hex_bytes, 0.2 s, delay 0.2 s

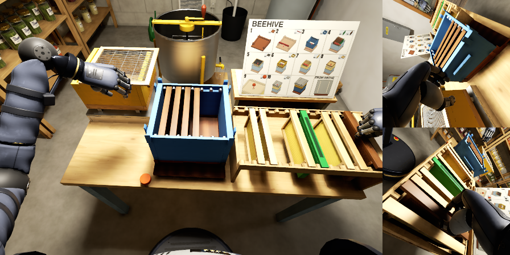R 593 519 342, 1 98 17, -100 0 6, 7, tips 16 31 124, 15 62 125, 6 44 69, -10 40 61, -21 40 56. L -250 425 449, 1 91 41, -100 -1 4, 36, tips 15 -21 125, 21 -72 126, 4 -73 126, -12 -73 122, -27 -75 109. Base. Camera 701, 0 81 59, 100 0 0

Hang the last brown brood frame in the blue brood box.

7968075CD800800800FFF8008008008008008008018017E68017FF7EA7FD80E7F18008008008008008009F3800800800800800800800800800800800800800800800800800800
